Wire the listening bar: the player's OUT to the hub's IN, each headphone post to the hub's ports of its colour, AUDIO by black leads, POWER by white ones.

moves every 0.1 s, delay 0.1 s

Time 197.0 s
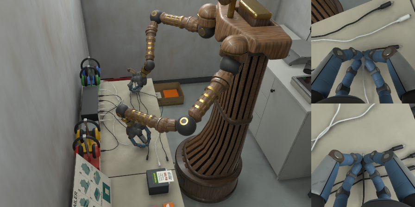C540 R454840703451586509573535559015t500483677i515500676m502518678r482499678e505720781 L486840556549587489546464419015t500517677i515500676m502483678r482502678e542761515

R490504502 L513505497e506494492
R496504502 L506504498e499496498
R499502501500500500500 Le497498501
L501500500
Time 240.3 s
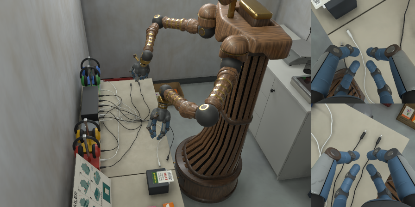C540 R466815710471588537594534492030t500475678i525500679m500525679r475500679e509731783 L502814548481588456411466470031t500525679i525500679m500475679r475500679e561721490

hold
hold
R494508509501507500500 L502509488500492500500
R487517518501514500500 L504517475500485500500
R484521521501516500500 L504521471499483500500
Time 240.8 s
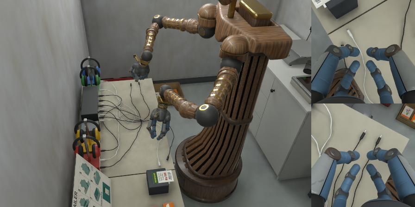C540 R465816711473588539593534489030t500475678i525500679m500525679r475500679e509732783 L503816546484588456412466466031t500525679i525500679m500475679r475500679e561722490

R484520520501516501500 L504521472499484500500
R484521520501516501500 L505521472499484500500
R485521520502516501500e497514492 L505520472499483500500
R486522519502516500500e496513491 L505522474499483500500
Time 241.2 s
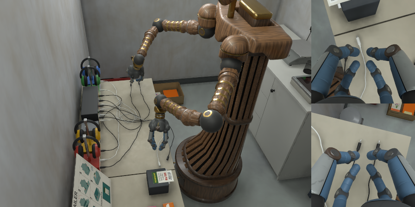C540 R458826721484588545588534466030t500475678i525500679m500525679r475500679e510739782 L504825533496588452424466445031t500525679i525500679m500475679r475500679e567729489

R486522518501515501500 L504523474499484501500
R486524517501512501500 L504525477499487501500
R489525515501509501500 L504526481499491500500
R494522509500505501500 L503523489499496500500
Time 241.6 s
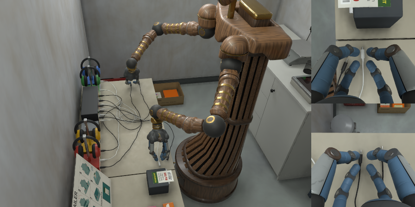C540 R452835728493587549579535450030t500475678i525500679m500525679r475500679e509745779 L506835523506587452438466430031t500525679i525500679m500475679r475500679e571737488

R499517503 L501517497
R501508501 L501509501
R502502500 Lr499500500
hold
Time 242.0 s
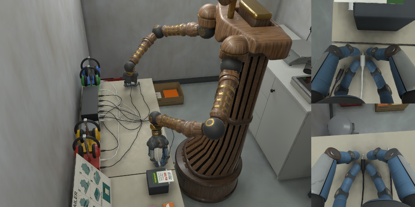C540 R450843731496586550576535445030t500475678i525500679m500524679r476500679e509749777 L506844519509587451442465427029t500525679i525500679m501476678r477501678e571741489

Lr497498501
Rt500502500i498500500m500498500r502501500 Lt500497500i497500500m499500501r501498501
R500502500t500508500i492500500m500496500r504501500 L501502500t500494500i495500500m499503501r503499501
R500503500t500504500i495500500 L501503499
R501504500t500504500i495500500m499496501r503501501 L501504500t500494500i495500500m499503501r503499501
